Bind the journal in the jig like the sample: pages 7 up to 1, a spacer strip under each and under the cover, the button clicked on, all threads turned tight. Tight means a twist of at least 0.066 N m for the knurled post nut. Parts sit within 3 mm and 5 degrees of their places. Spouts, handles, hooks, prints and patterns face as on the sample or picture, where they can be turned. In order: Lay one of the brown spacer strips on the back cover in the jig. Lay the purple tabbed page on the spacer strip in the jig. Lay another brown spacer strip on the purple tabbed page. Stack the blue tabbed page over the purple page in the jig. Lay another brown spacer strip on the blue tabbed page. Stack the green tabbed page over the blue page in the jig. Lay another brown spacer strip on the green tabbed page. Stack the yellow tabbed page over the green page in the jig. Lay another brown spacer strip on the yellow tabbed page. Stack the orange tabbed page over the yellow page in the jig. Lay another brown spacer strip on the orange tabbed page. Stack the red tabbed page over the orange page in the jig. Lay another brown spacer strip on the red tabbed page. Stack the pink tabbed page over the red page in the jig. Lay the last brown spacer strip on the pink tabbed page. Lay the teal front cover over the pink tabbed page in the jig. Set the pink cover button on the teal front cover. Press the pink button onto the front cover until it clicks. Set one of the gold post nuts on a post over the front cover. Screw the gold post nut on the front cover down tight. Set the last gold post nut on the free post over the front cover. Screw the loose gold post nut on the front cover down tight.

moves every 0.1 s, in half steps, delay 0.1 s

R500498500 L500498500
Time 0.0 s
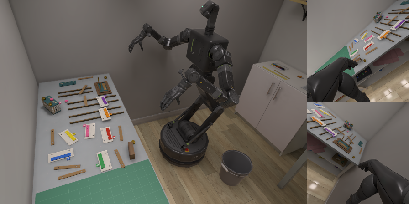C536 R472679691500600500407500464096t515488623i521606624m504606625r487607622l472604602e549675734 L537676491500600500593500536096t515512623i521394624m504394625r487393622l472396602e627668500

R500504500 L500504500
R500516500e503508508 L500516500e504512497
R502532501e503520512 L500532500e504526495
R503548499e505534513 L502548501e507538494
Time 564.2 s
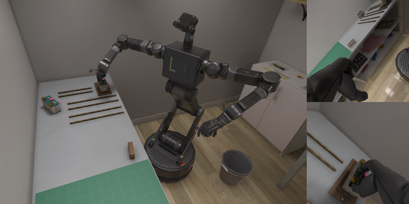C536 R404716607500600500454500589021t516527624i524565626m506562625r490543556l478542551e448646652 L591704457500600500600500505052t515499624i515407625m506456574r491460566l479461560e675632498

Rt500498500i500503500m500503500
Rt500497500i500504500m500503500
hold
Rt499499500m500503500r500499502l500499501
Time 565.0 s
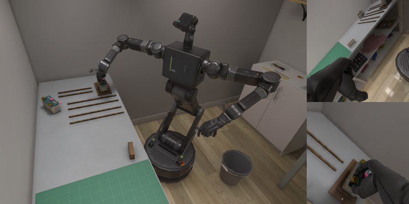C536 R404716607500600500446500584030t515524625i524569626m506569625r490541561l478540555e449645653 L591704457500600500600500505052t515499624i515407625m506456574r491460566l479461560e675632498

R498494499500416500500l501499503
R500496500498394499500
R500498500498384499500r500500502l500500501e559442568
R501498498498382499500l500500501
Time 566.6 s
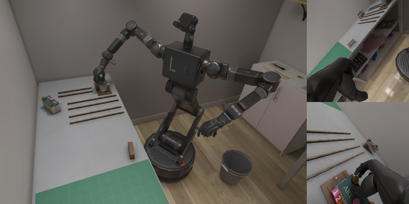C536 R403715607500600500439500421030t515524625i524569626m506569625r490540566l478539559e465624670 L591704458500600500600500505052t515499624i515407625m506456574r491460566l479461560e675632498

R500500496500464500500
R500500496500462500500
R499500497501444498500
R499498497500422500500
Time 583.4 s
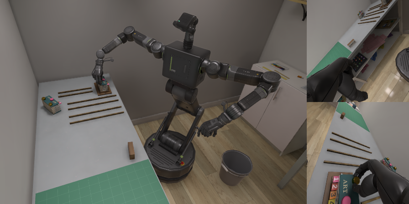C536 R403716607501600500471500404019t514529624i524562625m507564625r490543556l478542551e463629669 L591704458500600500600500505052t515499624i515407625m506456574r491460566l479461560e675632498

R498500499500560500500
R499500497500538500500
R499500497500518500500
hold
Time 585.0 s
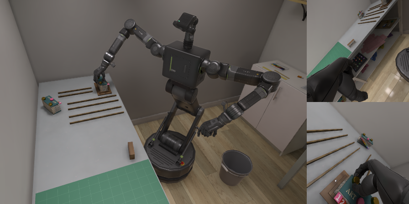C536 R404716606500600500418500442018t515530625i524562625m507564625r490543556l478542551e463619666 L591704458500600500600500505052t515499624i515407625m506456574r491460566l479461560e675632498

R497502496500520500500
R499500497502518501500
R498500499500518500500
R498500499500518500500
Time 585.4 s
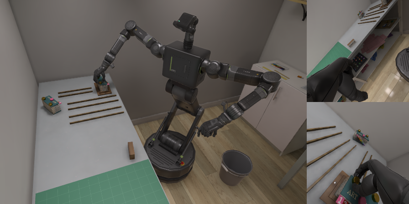C536 R403716606500600500411500454018t515530625i524562625m507564625r490543556l478542551e464622668 L591704457500600500600500505052t515499624i515407625m506456574r491460566l479461560e675632498

R498502499500524500500
R499502497501550498500
R497500496501578498500
R496500498502576501500
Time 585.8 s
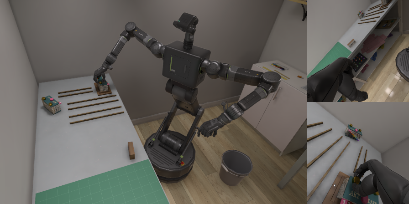C536 R403716606501600500401501485018t515530625i524562625m507564625r490543556l478542551e462627668 L591704458500600500600500505052t515499624i515407625m506456574r491460566l479461560e675632498

R498500499502556501500
R498500499502530501500
R499500497500512500500t501512496m499494498
hold
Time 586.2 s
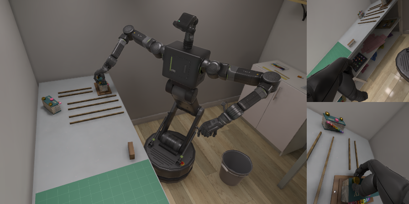C536 R403716606500600500401500512018t515530624i524562625m506564625r490543556l478542551e459631666 L591704457500600500600500505052t515499624i515407625m506456574r491460566l479461560e675632498

hold
hold
R498500499500516500500
R498500499501536498500
R498500499501564498500
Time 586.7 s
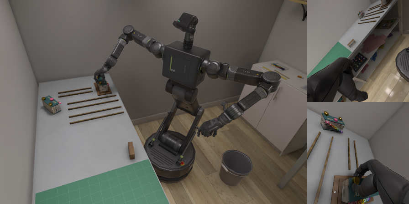C536 R403716606500600499402500519018t515530624i524562625m506563625r490543556l478542551e458632665 L591704458500600500600500505052t515499624i515407625m506456574r491460566l479461560e675632498

R498500499503588499500
R499500497502602501500
R499500497502600501500
R499500497503580499500
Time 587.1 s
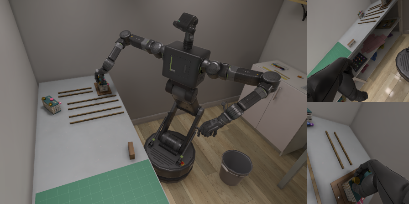C536 R403716606500600500430500572018t515530624i524562625m506563625r490543556l478542551e450644655 L591704457500600500600500505052t515499624i515407625m506456574r491460566l479461560e675632498

R501500498501554498500
R501500498500526500500
Rt500512497i499494498
hold
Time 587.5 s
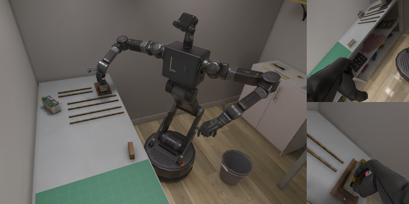C536 R403716606500600500458500591018t515530624i524562625m506563625r490543556l478542551e447647651 L591704457500600500600500505052t515499624i515407625m506456574r491460566l479461560e675632498

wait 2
Rt500506498i500497499m500497499
Rt501500500i500500501m500499500
Rt500499500i500501500m500501500
Rt500498500i500501500m500502500
Rt500498500i500502500m500502500
Rt500497500i500503500m500503500
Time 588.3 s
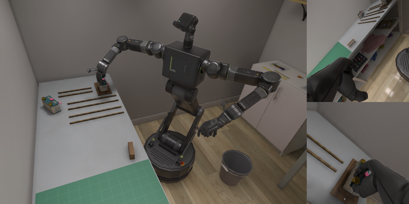C536 R403716606500600500457500590023t514527624i524564626m506566625r490543556l478542551e447647651 L591704457500600500600500505052t515499624i515407625m506456574r491460566l479461560e675632498

Ri499504500m500503500
hold
hold
hold
R500496500500490500500
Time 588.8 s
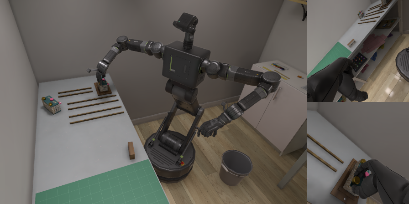C536 R403716606500600500457500590028t514525624i523568626m506569625r490543556l478542551e447647651 L591704457500600500600500505052t515499624i515407625m506456574r491460566l479461560e675632498

R502492501500474500500
R501490503500446500500i501501500r500498502l501499502
R501494503500414500500r500499504l500499503
R499496502500392500500t501499500i500501500r500498507l501498506
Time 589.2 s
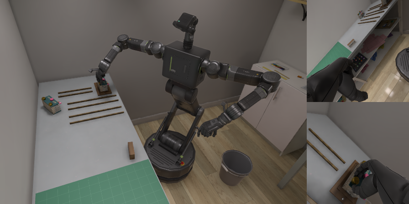C536 R403715607500600500436500576029t514525624i524569626m506569625r490542557l478541552e451641657 L591704457500600500600500505052t515499624i515407625m506456574r491460566l479461560e675632498

R500498500500382500500l500499503e554428563
R501498498498380499500m501500500r500500504
R501498498498380499500r500500502l500500502
R501498498498396499500r500500502
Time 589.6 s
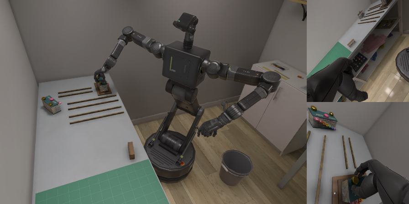C536 R403715607501600501400501506030t515524624i524569626m506569625r490541563l478540556e461628667 L591704458500600500600500505052t515499624i515407625m506456574r491460566l479461560e675632498

R498498499497422501500
R496498498497444501500r500500502l500500502
R496498498498452499500r500499501
R499500497500454500500
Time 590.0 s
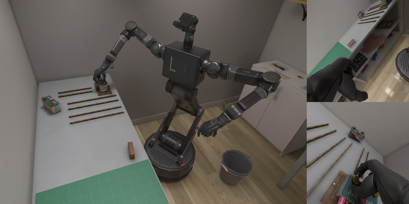C536 R404715607500600500411501454030t515524624i524569626m507569625r490541565l478540558e464621668 L591704458500600500600500505052t515499624i515407625m506456574r491460566l479461560e675632498

R498498499500458500500l501499501e491468478
R498498499500464500500
R496498500499470502500
R498500499499472502500
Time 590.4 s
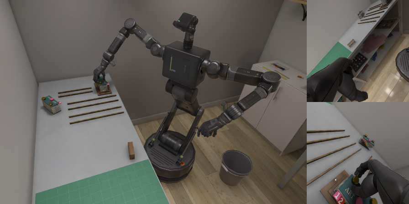C536 R403715607500600500427501432030t515524624i524569626m507569625r490540566l479539560e463617665 L591704457500600500600500505052t515499624i515407625m506456574r491460566l479461560e675632498

R502500496500472500500
R502500496500472500500
R499498497500472500500
R500498496500472500500
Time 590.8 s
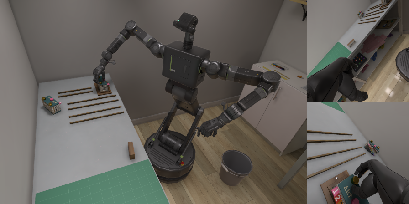C536 R403715607500600500441500419030t515524624i524569626m507569625r490540566l479539560e464625670 L591704458500600500600500505052t515499624i515407625m506456574r491460566l479461560e675632498

R500498496501470498500
R501500498501454498500
R499500497500430500500
R499498497499410502500
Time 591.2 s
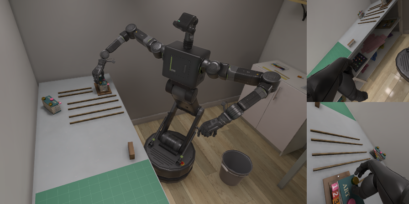C536 R404715607501600500465501406030t515524624i524569626m507569625r490540566l479539560e463632670 L591704457500600500600500505052t515499624i515407625m506456574r491460566l479461560e675632498

R499498497499396502500
R499500497500386500500
R499500497500382500500
R499500497500380500500
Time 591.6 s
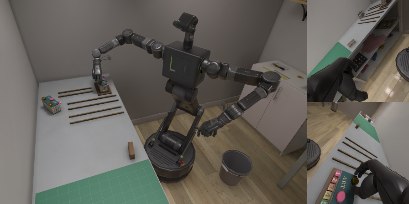C536 R403715607500600500537500407030t515524624i524569626m507569625r490540566l479539560e452641659 L591704458500600500600500505052t515499624i515407625m506456574r491460566l479461560e675632498

R500500500502380501500
R500500500503388499500
R500500500503414499500
R500500500502442501500
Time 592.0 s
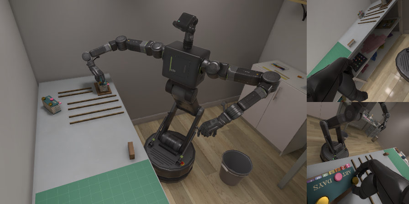C536 R403715606501600499592499461030t515524624i524569626m507569625r490540566l479539560e444648643 L591704457500600500600500505052t515499624i515407625m506456574r491460566l479461560e675632498

R502504501504470502500
R502506501t500502500i500495500m500496500
Rt500504500i500494500m500495500
R500502500500500500500i500494500m500495500
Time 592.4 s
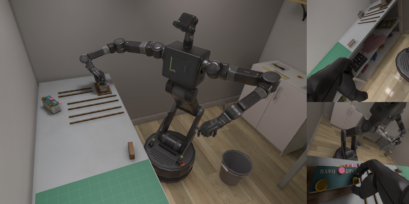C536 R403716607500600500598500479027t515525624i524567626m507567625r490540566l479539560e443649641 L591704457500600500600500505052t515499624i515407625m506456574r491460566l479461560e675632498

Rt500504501i500494500m500495500
Rt500499500i500494500m500497500
Rt500502499i500498499m500498499
Rt501507498i499497498m499497498r500501499l500500498
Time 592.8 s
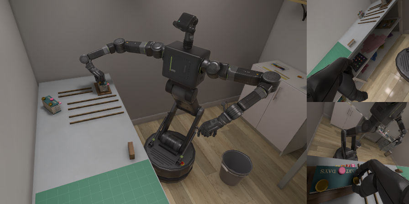C536 R403716607500600500598500480021t515526625i524561626m507563626r490540566l479539560e443649641 L591704457500600500600500505052t515499624i515407625m506456574r491460566l479461560e675632498

Rt501513497i499496498m499496498r500500497
Ri499495498l501500497
Ri499494498m500495498r500500497
Rr500500497l501501497
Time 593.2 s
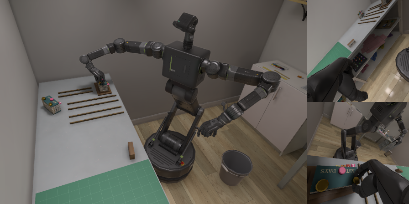C536 R403716607500600500598500479019t515528624i524562625m506562625r490540563l479539557e443649641 L591704457500600500600500505052t515499624i515407625m506456574r491460566l479461560e675632498

Rr500500497
Rr500500497l500500498
Rr500500497l500500498
hold
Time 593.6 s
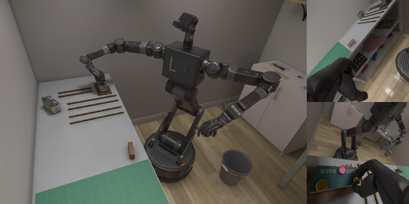C536 R403716607500600500598500479019t515528624i524562625m506562625r491540559l479540553e443649641 L591704457500600500600500505052t515499624i515407625m506456574r491460566l479461560e675632498

Rr499501498l500501498
R501496498
hold
Rr500501499l500501499
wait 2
R501498498500516500500t500511497r500501499
R499498497500536500500
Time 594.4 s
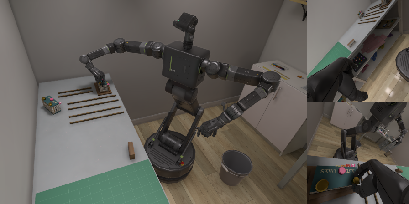C536 R403716607500600500598500479019t515528624i524562625m506562625r490541557l478541551e443649641 L591704457500600500600500505052t515499624i515407625m506456574r491460566l479461560e675632498

R499496497500564500500
R501496498500588500500
R501496498500602500500
R501496498500602500500
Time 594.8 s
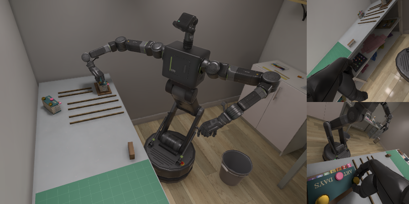C536 R403716607500600500576500435019t514529624i524562625m506562625r490542556l478541551e448645652 L591704457500600500600500505052t515499624i515407625m506456574r491460566l479461560e675632498

R501496498500580500500
R501496498500556500500
R500498496500528500500
hold
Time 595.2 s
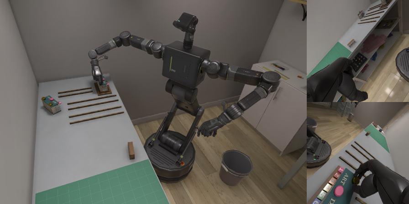C536 R403716607500600500535500406019t514528624i524561625m506562625r490542556l478541551e454639660 L591704458500600500600500505052t515499624i515407625m506456574r491460566l479461560e675632498

Rt502511497r500501500
hold
R501498498
R501498498500508500500
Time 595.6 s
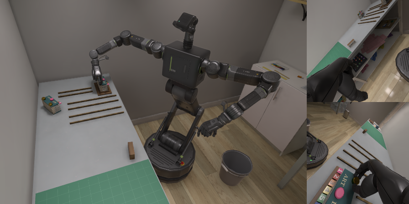C536 R403716606500600500534500406019t514528624i524561625m506562625r490543556l478541551e454639661 L591704458500600500600500505052t515499624i515407625m506456574r491460566l479461560e675632498

R501498498500524500500e513494519
R501498498500550500500
R499498497500578500500
R501498498502590501500
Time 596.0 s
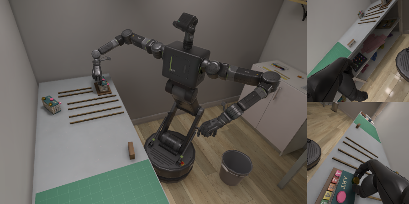C536 R403716606501600500503500400019t514528624i524561625m506563625r490543556l478541551e458636666 L591704458500600500600500505052t515499624i515407625m506456574r491460566l479461560e675632498

R499498497502588501500
R498498499500580500500t505511498
R497498496500568500500
R497498496499552502500
